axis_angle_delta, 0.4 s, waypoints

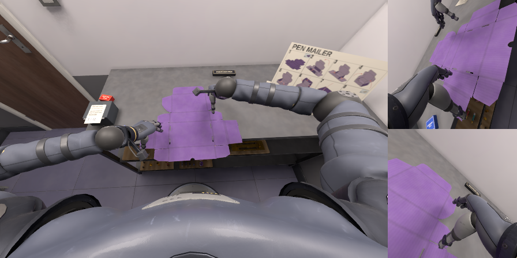R 565 -119 887, 1 -2 -100, 100 3 1, 96, tips 15 -12 123, 21 105 124, 4 106 125, -13 107 122, -28 104 102. L 383 175 863, 8 8 -99, -79 61 -1, 96, tips 15 12 123, 21 -104 125, 4 -106 125, -13 -107 122, -28 -104 102. Base. Head -3 60. Camera 116 -3 1404, 49 -3 -87, -5 -100 0

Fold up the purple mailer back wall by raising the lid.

right position: 7.4 4.1 2.0; rotation: 0.44 -0.37 0.81 13.0; thumb: 0.0 0.0 0.0; index: 0.0 0.0 0.0; middle: 0.0 0.1 0.0; ring: 0.0 0.0 0.0; little: 0.0 0.0 0.0
left position: -5.9 -2.6 0.1; rotation: -0.77 0.16 -0.62 14.0; thumb: 0.0 0.0 0.0; index: 0.0 -0.2 -0.1
base: 0.0 0.0 0.0
head: -0.1 0.0
